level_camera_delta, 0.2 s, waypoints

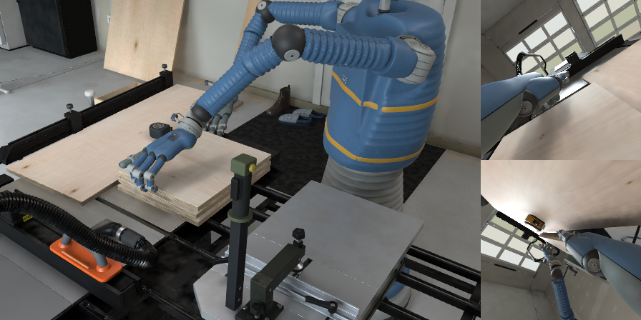R -128 799 1904, -21 -67 -71, -11 74 -66, 45, tips 92 165 118, 47 228 154, 8 245 163, -31 231 155. L -291 933 1421, -22 93 -30, 55 37 75, 0, tips 106 -152 127, 41 -129 167, 8 -135 177, -24 -126 169. Camera 962, 0 50 87, 100 -1 0

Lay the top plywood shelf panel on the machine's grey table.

R497501494500501500501t501499500i500500500m500500500r500500500 L508512511502500499500i500499501m500500500r500500500
